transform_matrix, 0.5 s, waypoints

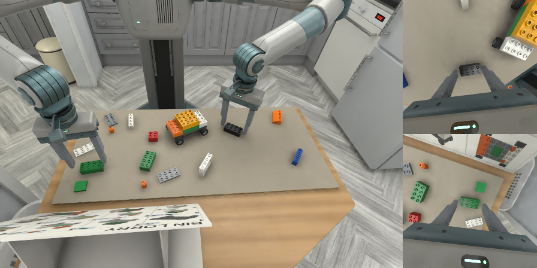R 671 -183 55, 0 0 -100, 16 -99 0, 76. L 529 284 38, 0 0 -100, -56 -83 0, 76. Base. Camera 1064 92 594, -67 9 -74, 8 100 5
right matrix: 0.988 0.156 -0.001 0.671 0.156 -0.988 0.002 -0.183 -0.001 -0.002 -1.000 0.055; gripper: 0.076
left matrix: 0.829 -0.559 -0.003 0.529 -0.559 -0.829 0.004 0.284 -0.005 -0.002 -1.000 0.038; gripper: 0.076
base: 0.000 0.000 0.000

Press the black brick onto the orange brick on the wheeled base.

right matrix: 0.988 0.156 -0.001 0.671 0.156 -0.988 0.002 -0.183 -0.001 -0.002 -1.000 0.056
left matrix: 0.829 -0.559 -0.002 0.529 -0.559 -0.829 -0.001 0.283 -0.001 0.002 -1.000 0.030; gripper: 0.052
